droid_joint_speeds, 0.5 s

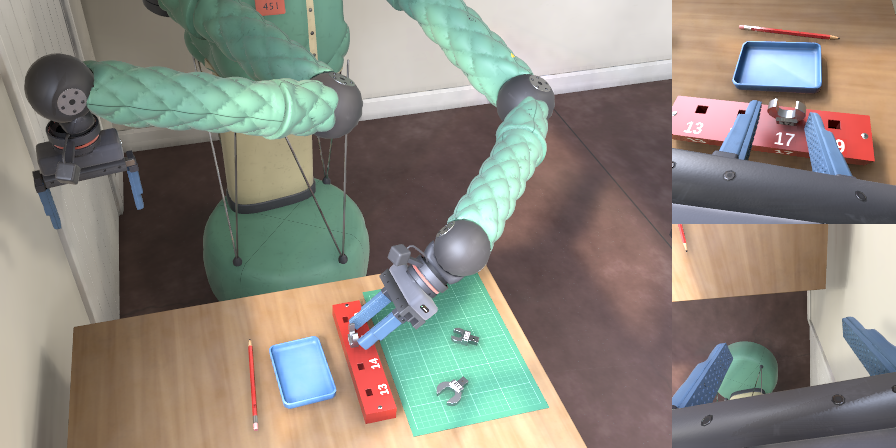R joints 82 -22 62 102 -86 -116 -76, 734 -498 253, 0 0 -100, 0 -100 0, 110. L joints 71 17 -72 70 108 -54 -68, 943 -151 50, 2 -82 -58, -96 13 -23, 45. Torso joints 516. Camera 1616 -460 945, -69 27 -67, 37 93 0

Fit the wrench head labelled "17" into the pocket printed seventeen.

[0.00, 0.00, 0.00, 0.00, 0.00, 0.00, 0.00, 0.00, 0.11, 0.18, 0.03, 0.20, 0.07, -0.09, 0.12, 0.27, -0.001]
